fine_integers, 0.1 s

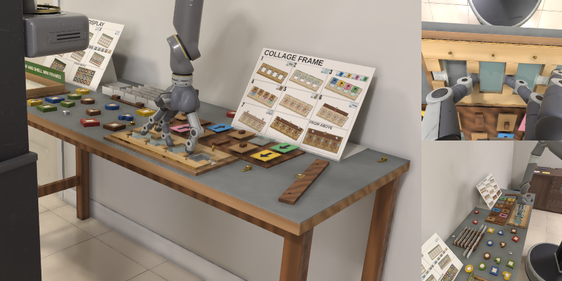R 440 -162 33, 0 0 -100, 19 98 0, 58, tips 0 -42 176, 30 121 160, 0 39 178, -30 121 161. Base. Camera -802 -980 539, 82 47 -32, 51 -86 6
43966,-16246,3274,2927,31274,26,5781,0,-4177,17571,3034,12135,16007,0,3934,17781,-3034,12068,16058,0,0,0

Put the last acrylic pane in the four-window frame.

44106,-16333,4746,3200,31246,25,5856,0,-4220,17573,3034,12442,15689,0,3968,17784,-3034,12502,15634,0,0,0
